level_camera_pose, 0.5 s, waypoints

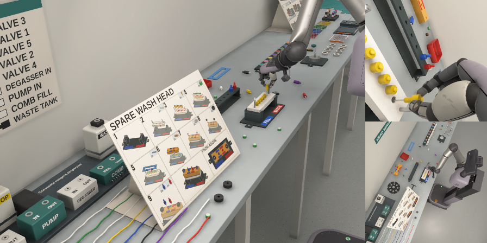R 290 608 1465, 10 93 35, -85 -10 51, 2, tips 13 29 104, 13 51 105, 5 37 55, -9 35 48. Base. Camera 711, -2 45 89, 100 5 0
R573652616510593535415490551002t500500500i500500500m500500500r500500500 B500500500

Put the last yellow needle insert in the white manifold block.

R573658616509593535415489551000t501505499i501495499
